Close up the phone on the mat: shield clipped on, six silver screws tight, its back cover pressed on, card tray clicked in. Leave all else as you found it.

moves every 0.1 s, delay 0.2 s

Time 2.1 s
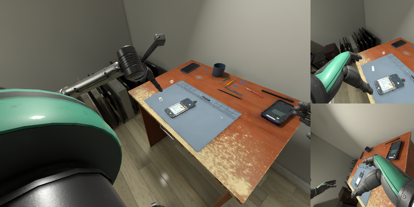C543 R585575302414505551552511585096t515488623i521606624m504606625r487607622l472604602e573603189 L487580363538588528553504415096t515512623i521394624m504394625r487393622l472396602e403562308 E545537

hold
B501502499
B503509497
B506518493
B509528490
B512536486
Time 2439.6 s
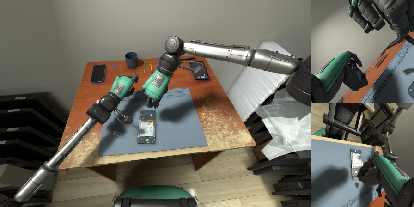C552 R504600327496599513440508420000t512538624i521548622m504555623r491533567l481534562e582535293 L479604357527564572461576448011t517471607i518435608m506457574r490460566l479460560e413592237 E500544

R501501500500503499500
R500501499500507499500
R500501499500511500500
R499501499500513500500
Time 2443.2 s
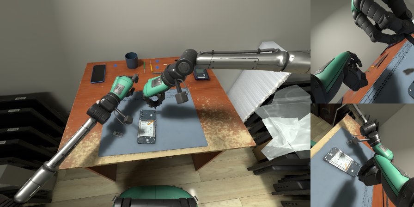C552 R502600326509599508401508510000t512538624i521548622m504554623r491533567l481534562e594527288 L479604357527564572461576448011t517471607i518435608m506457574r490460566l479460560e413592237 E500544

R499501500500509500500e498494501
hold
R500501500500502500500
hold
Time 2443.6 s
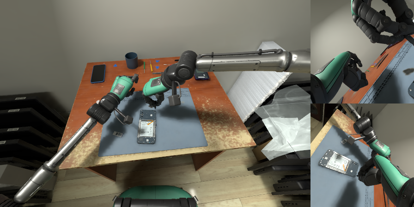C552 R502600326511599507404509525000t512538624i521548622m504554623r491533567l481534562e594525288 L479604357527564572461576448011t517471607i518435608m506457574r490460566l479460560e413592237 E500544

hold
R499501500500503500500
R498501499500507500500
R498501499500510500500
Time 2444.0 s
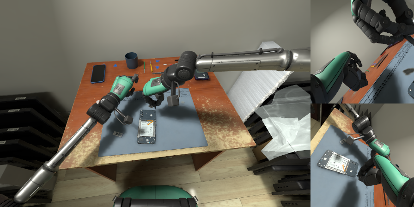C552 R502600326510599507404508525000t512538624i521548622m504554623r491533567l481534562e594525288 L479604357527564572461576448011t517471607i518435608m506457574r490460566l479460560e413592237 E500544

R499501500499512499500
R499501501499513499500
R499501501500513500500
R499501501500513500500
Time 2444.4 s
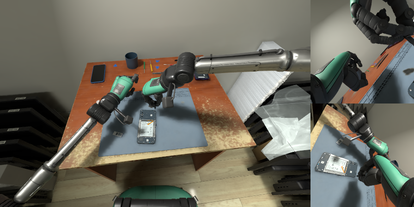C552 R501600326512599504408509539000t512538624i521548622m504554623r491533567l481534562e593524289 L479604357527564572461576448011t517471607i518435608m506457574r490460566l479460560e413592237 E500544

R500501500500513500500
R499501500500511500500
R499501501500509500500
Re496498502
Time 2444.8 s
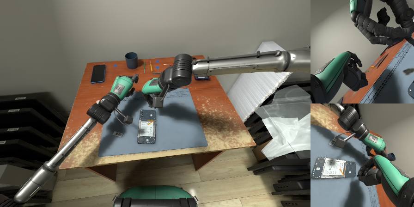C552 R501600326512599502416509554000t512538624i521548622m504554623r491533567l481534562e593525289 L479604357527564572461576448011t517471607i518435608m506457574r490460566l479460560e413592237 E500544

R500501500
R500501499500501500500
hold
hold
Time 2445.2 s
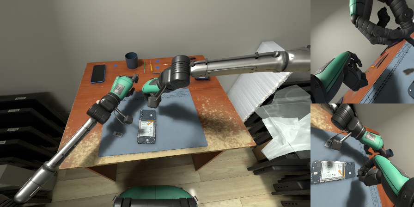C552 R501600326512599502420509559000t511538624i521548622m504555623r491533567l481534562e592524289 L479604357527564572461576448011t517471607i518435608m506457574r490460566l479460560e413592237 E500544

hold
R500501500500503500500
R501501500500506500500
R501501500499509500500
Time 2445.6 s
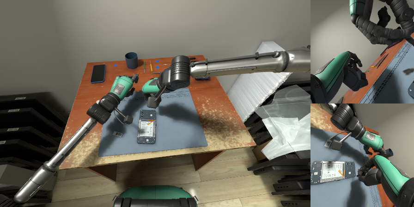C552 R501600326512599501421509561000t511538624i521548622m504555623r491533567l481534562e592524289 L479604357527564572461576448011t517471607i518435608m506457574r490460566l479460560e413592237 E500544

R500501501499511500500
R499501501500512499500
R499501501500512499500
R499501500500511500500
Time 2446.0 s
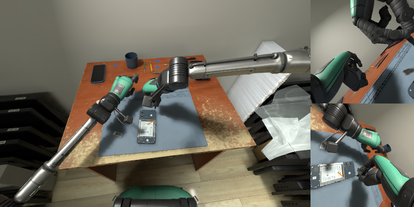C552 R501600327513599499432510572000t511538624i521548622m504555623r491533567l481534562e591525290 L479604357527564572461576448011t517471607i518435608m506457574r490460566l479460560e413592238 E500544

R500501500500509500500
hold
R500501500500502500500
hold
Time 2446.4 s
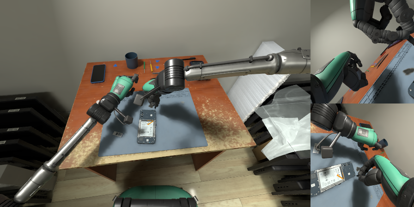C552 R501600327513599498439510579000t511538624i521548622m504555623r491533567l481534562e590525291 L479604357527564572461576448011t517471607i518435608m506457574r490460566l479460560e413592237 E500544

hold
R500501499500496500500
R500501499500491500500
R501501499500489500500
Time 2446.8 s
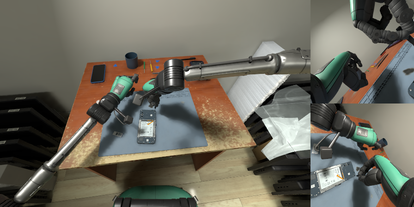C552 R501600327513599498438509578000t512538624i521548622m504554623r491533567l481534562e590525291 L479604357527564572461576448011t517471607i518435608m506457574r490460566l479460560e413592237 E500544

R501500499500489500500e503495498
R501499500500492500500
R500498500500493500500
R500498499500487500500
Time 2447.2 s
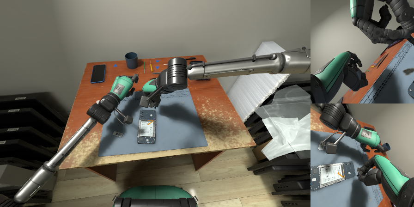C552 R501600326513599500428510569000t512538624i521548622m504555623r491533567l481534562e591524290 L479604357527564572461576448011t517471607i518435608m506457574r490460566l479460560e413591237 E500544

R501497498500478500500
R502498498500468501500e506492496
R502499498501461501500
R503499499501458501500
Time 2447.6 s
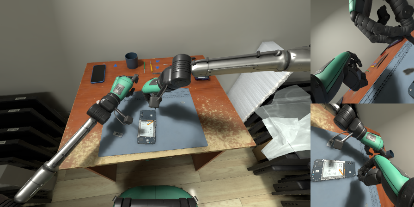C552 R501599326512599503412510546000t512538624i521548622m504555623r491533567l481534562e593523289 L479605357527564572461576448011t517471607i518435608m506457574r490460566l479460560e414592237 E500544

R503500499501457501500
R504500500501456501500
R504500500501453500500
R503500500501450500500
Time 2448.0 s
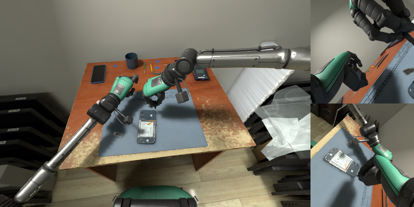C552 R503600326506599511402508482000t512538624i521548622m504555623r491533567l481534562e593528289 L479605357527564572461576448011t517471607i518435608m506457574r490460566l479460560e414592238 E500544

R503500501500449501500
R503500502500448501500e469510513
R503500503501448501500
R502500503502451500500
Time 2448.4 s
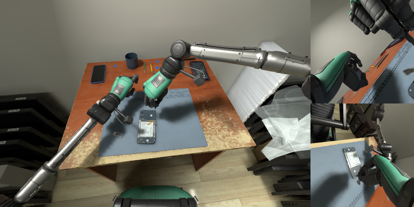C552 R504600327498599513430507429000t512538624i521548622m504555623r491533567l481534562e584535293 L479605357527564572461576448011t517471607i518435608m506457574r490460566l479460560e413592237 E500544

R501500503501458500500e467499509
R501500502501469499500
R501500502501485499500
R501501500501498499500
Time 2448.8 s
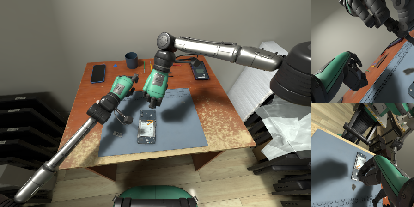C552 R504599327490599510481508402000t512538624i521548622m504555623r491533567l481534562e572535296 L479604357527564572461576448011t517471607i518435608m506457574r490460566l479460560e413592237 E500544

R501501500500506500500
R500500499500507500500
hold
hold
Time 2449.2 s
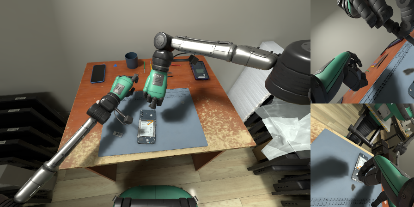C552 R504600328490599510479508403000t512538624i521548622m504555623r491533567l481534562e572535296 L479604357527564572461576448011t517471607i518435608m506457574r490460566l479460560e413592237 E500544

hold
R500500500500502500500
R500501500500504500500
hold
hold
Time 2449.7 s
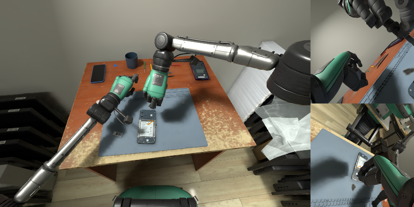C552 R504600327491599511476508403000t512538624i521548622m504555623r491533567l481534562e573535296 L479604357527564572461576448011t517471607i518435608m506457574r490460566l479460560e413592237 E500544

hold
hold
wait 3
R500501500
hold
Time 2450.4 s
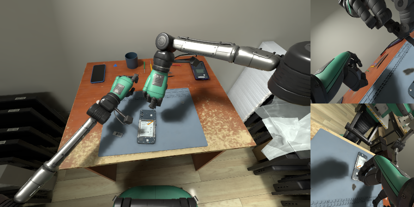C552 R504600327491599511475508404000t512538624i521548622m504555623r491533567l481534562e573535296 L479604357527564572461576448011t517471607i518435608m506457574r490460566l479460560e413592237 E500544

R501501500
hold
R501502500500503500500
R500502499500507500500
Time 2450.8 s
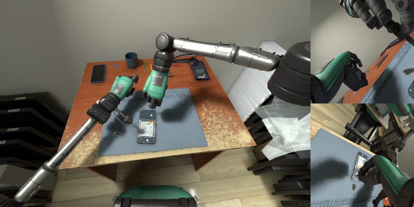C552 R504600328491599511475508404000t512538624i521548622m504554623r491533567l481534562e573535296 L479604357527564572461576448011t517471607i518435608m506457574r490460566l479460560e413592237 E500544

R500501499500510499500
R500501499500512499500
R499501499499513500500e509498498
R499502499499513500500
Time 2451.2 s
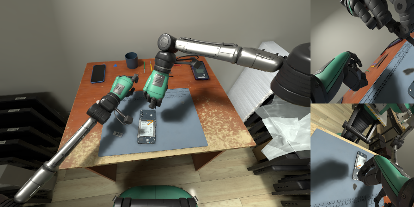C552 R504600327493599512465509407000t512538624i521548622m504554623r491533567l481534562e576536295 L479604357527564572461576448011t517471607i518435608m506457574r490460566l479460560e413592237 E500544

R499502499500512500500
R500501499500509500500
R500501499500505500500
R500501500500502500500
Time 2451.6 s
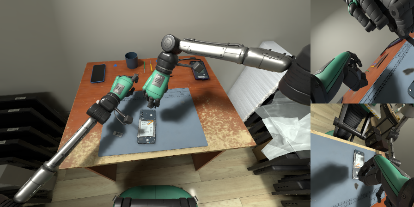C552 R504600327495599513450508414000t511538624i521548622m504554623r491533567l481534562e579535294 L479604357527564572461576448011t517471607i518435608m506457574r490460566l479460560e413592237 E500544

hold
hold
hold
R500501500500504500500
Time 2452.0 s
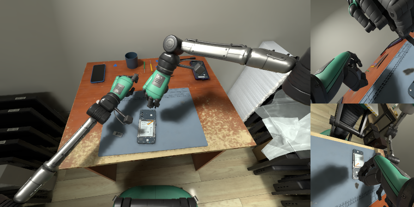C552 R504600327495599513448508415000t511538624i521548622m504554623r491533567l481534562e580535294 L479604357527564572461576448011t517471607i518435608m506457574r490460566l479460560e413592237 E500544

R499501499500507500500
R499501499500511500500
R499501499500513500500
R500501499499513500500
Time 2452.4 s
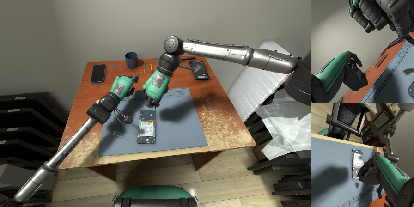C553 R504600327496599513441508420000t511538624i521548622m504554623r491533567l481534562e582535294 L479604357527564572461576448011t517471607i518435608m506457574r490460566l479460560e413592237 E500544

R500501499499510500500
R499501500500506500500
hold
R500501500
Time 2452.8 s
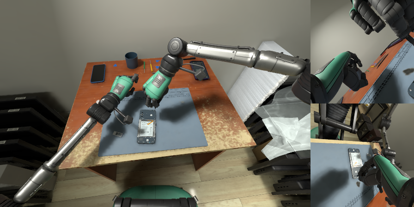C552 R504600326498599513430508429000t511538624i521548622m504554623r491533567l481534562e584535292 L479604357527564572461576448011t517471607i518435608m506457574r490460566l479460560e413592237 E500544

hold
hold
R501501500500496500500
R501501500500491500500e493498503
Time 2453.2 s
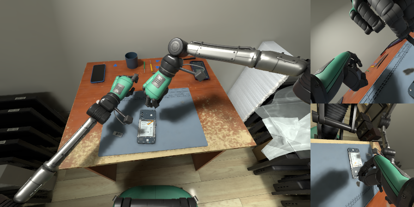C552 R504600326498599513430508429000t511538624i521548622m504554623r491533567l481534562e585535292 L479604357527564572461576448011t517471607i518435608m506457574r490460566l479460560e413592237 E500544

R500501501500489500500
R500501501500489500500
R500500500500492500500
R500499500500494500500
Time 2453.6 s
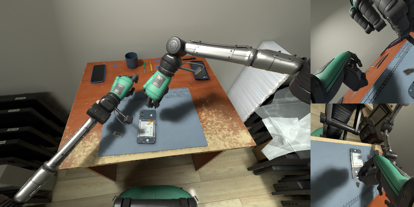C552 R504600327496599513440508421000t512538624i521548622m504554623r491533567l481534562e582535293 L479604357527564572461576448011t517471607i518435608m506457574r490460566l479460560e413592237 E500544

R500498501500491500500
R499497501500486500500
R500498501501478500500
R500499501501473500500e478497506
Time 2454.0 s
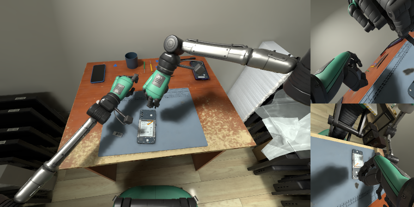C552 R504599327494599512451508413000t512538624i521548622m504555623r491533567l481534562e579535294 L479604357527564572461576448011t517471607i518435608m506457574r490460566l479460560e413592237 E500544

R501500502501474500500
R500499502500480500500
hold
R500500500500499500500
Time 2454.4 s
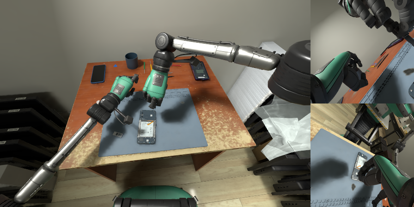C552 R504600328490599510484508402000t512538624i521548622m504555623r491533567l481534562e572535296 L479605357527564572461576448011t517471607i518435608m506457574r490460566l479460560e414592237 E500544

R500500499500505499500
R500500499500507499500
hold
hold
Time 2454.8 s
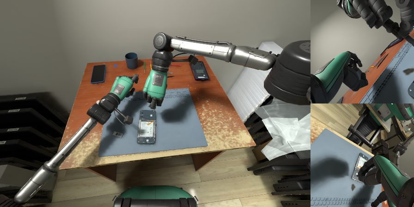C552 R504600328491599511478508403000t512538624i521548622m504555623r491533567l481534562e572535296 L479605357527564572461576448011t517471607i518435608m506457574r490460566l479460560e414592237 E500544

hold
R500499499
R500498499501500501500
R499498501501498501500
R498499504501495500500
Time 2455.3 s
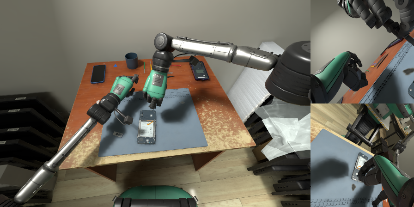C552 R504600328491599511478509403000t512538624i521548622m504555623r491533567l481534562e572535296 L479605357527564572461576448011t517471607i518435608m506457574r490460566l479460560e414592237 E500544

R497499506500494500500
R498500506500494500500
R498500503500498500500
R500501501500502500500
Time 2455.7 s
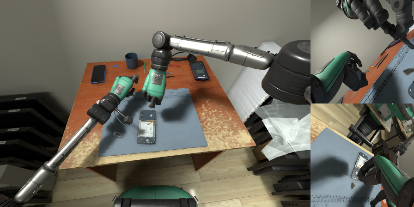C552 R503599330489599511486509401000t512538624i521548622m504555623r491533567l481534562e569535297 L479605357527564572461576448011t517471607i518435608m506457574r490460566l479460560e413592237 E500544

R500501500500504500500
R500501499500505500500
R500500499500504500500
R500500500500504500500
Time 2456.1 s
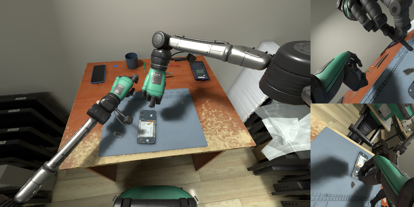C552 R503600330490599511481509402000t512538624i521548622m504555623r491533567l481534562e569536297 L479605357527564572461576448011t517471607i518435608m506457574r490460566l479460560e413592237 E500544

hold
hold
hold
R500500499500502500500
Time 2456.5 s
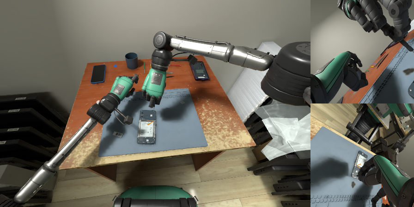C552 R503600330491599511478509403000t512538624i521548622m504555623r491533567l481534562e570536297 L479605357527564572461576448011t517471607i518435608m506457574r490460566l479460560e413592237 E500544

R501500499500503500500
R501500499500503500500
hold
hold
hold
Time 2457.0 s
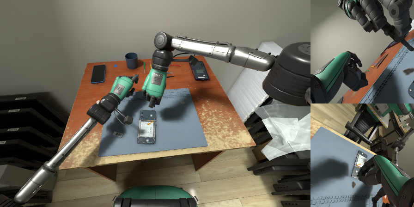C552 R503600330491599512474509404000t512538624i521548622m504555623r491533567l481534562e571536296 L479605357527564572461576448011t517471607i518435608m506457574r490460566l479460560e414592237 E500544

R500500500500502500500
R500500500500503500500
R500500499500503500500e502497500
hold
hold
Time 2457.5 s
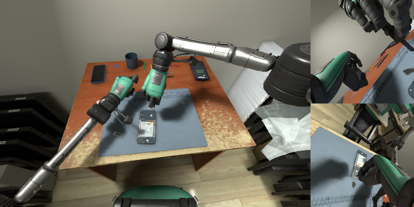C552 R503600330491599512472509404000t512538624i521548622m504555623r491533567l481534562e572536296 L479605357527564572461576448011t517471607i518435608m506457574r490460566l479460560e414592237 E500544

hold
hold
R499499500500502500500
R499499500500503500500
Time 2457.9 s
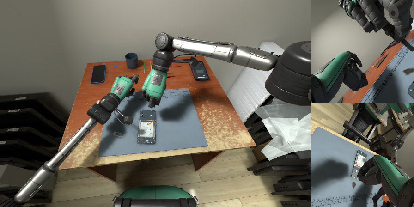C552 R503600329492599512471509405000t512538624i521548622m504555623r491533567l481534562e572535296 L479605357527564572461576448011t517471607i518435608m506457574r490460566l479460560e414592238 E500544

R500499500500503500500
R500500500
hold
hold
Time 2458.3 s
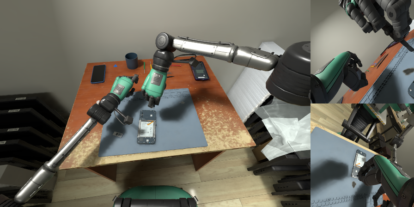C552 R503600330492599512468509406000t512538624i521548622m504555623r491533567l481534562e573535296 L479605357527564572461576448011t517471607i518435608m506457574r490460566l479460560e414592237 E500544

hold
R500499499500502500500
R500499499500503500500
R500500499500503500500
R500500500
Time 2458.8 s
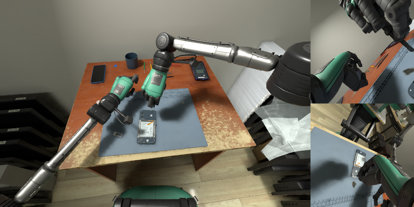C552 R503600329492599512466509406000t512538624i521548622m504555623r491533567l481534562e573536296 L479605357527564572461576448011t517471607i518435608m506457574r490460566l479460560e414592237 E500544

hold
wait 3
R500501500
hold
hold
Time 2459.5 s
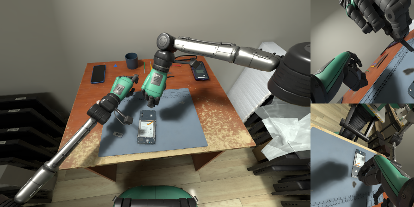C552 R503600329492599512464509407000t512538624i521548622m504555623r491533567l481534562e573536296 L479605357527564572461576448011t517471607i518435608m506457574r490460566l479460560e414592237 E500544

hold
R500499499
hold
R500498500500501500500
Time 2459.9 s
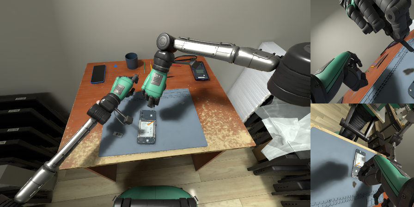C552 R503600329492599512464509407000t512538624i521548622m504555623r491533567l481534562e573536296 L479605357527564572461576448011t517471607i518435608m506457574r490460566l479460560e414592238 E500544

R500499500500502500500
R500499500500503500500
R500500499500504500500
hold
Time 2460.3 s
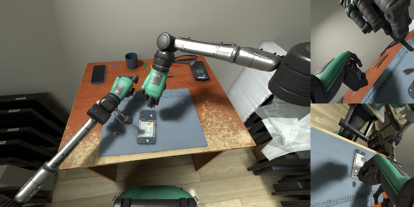C552 R503600329493599513462509408000t512538624i521548622m504555623r491533567l481534562e574536296 L479605357527564572461576448011t517471607i518435608m506457574r490460566l479460560e414592237 E500544

hold
R500500500
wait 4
R500500500
R500501500
hold
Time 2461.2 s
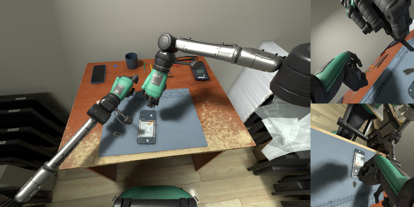C552 R503600329493599513460509409000t512538624i521548622m504555623r491533567l481534562e575536296 L479605357527564572461576448011t517471607i518435608m506457574r490460566l479460560e414592237 E500544

hold
hold
R501501499
hold
R501501500500501500500
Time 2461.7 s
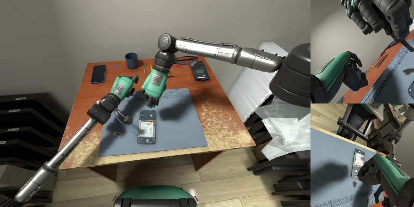C552 R503600329493599513460509409000t512538624i521548622m504554623r491533567l481534562e575536296 L479605357527564572461576448011t517471607i518435608m506457574r490460566l479460560e414592238 E500544

R500501500500503500500
R500501500500506500500
R500501499500510500500
R500501499499512500500
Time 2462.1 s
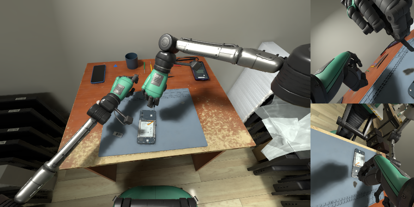C552 R503600329493599513457509410000t512538624i521548622m504554623r491533567l481534562e576536295 L479605357527564572461576448011t517471607i518435608m506457574r490460566l479460560e414592238 E500544

R499501499499513500500e509497498
R499501500500514500500
R500501499500514499500
R500501499500513499500
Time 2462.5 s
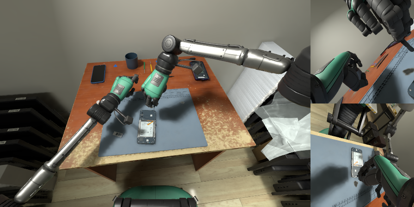C552 R503601329496599514442508419000t512538624i521548622m504554623r491533567l481534562e579535295 L479605357527564572461576448011t517471607i518435608m506457574r490460566l479460560e413592238 E500544

R500501499500511500500
R500501500500509500500
R500501500
hold
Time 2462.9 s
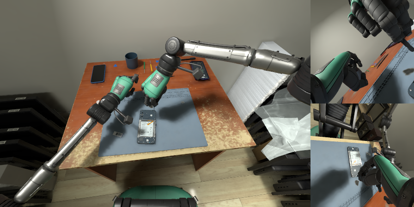C552 R503600328498599514430509429000t512538624i521548622m504554623r491533567l481534562e583535293 L479605357527564572461576448011t517471607i518435608m506457574r490460566l479460560e413592238 E500544

hold
hold
R500501500500504500500
R500501500500508500500
R500501500499512500500
